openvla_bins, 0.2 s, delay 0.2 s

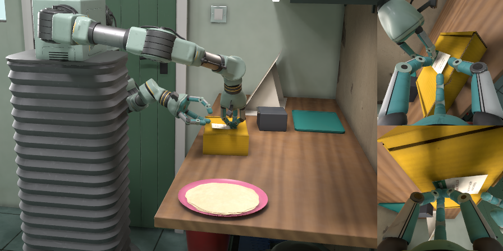R 164 -7 1732, 9 77 63, -73 -38 56, 0, tips 0 -2 145, 3 7 146, -7 5 147. L 63 -27 1736, 86 43 -29, -50 57 -65, 37, tips 0 27 147, 23 -13 147, -23 -14 146. Base. Camera 558, 2 -96 -28

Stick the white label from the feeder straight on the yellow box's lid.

132 128 127 128 128 128 76 128 128 128 128 128 128 128 128 128 132 128 128 128 128 128 67 128 128 128 128 128 128 128 128 128 122 128 128
